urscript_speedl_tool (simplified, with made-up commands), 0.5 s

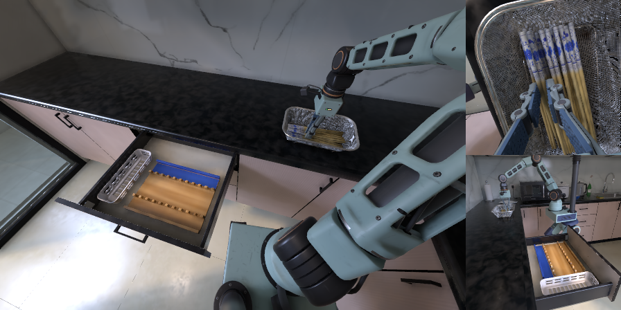R 323 476 460, 0 100 -1, 25 1 97, 13. Base. Camera 1349, 0 81 58, 100 0 0

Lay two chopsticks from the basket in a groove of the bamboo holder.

speedl(in_tool([-0.005, 0.005, -0.091, 0.00, 0.00, 0.00]), a=5)
rq_move(255)
set_base([0.000, 0.000, 0.000])
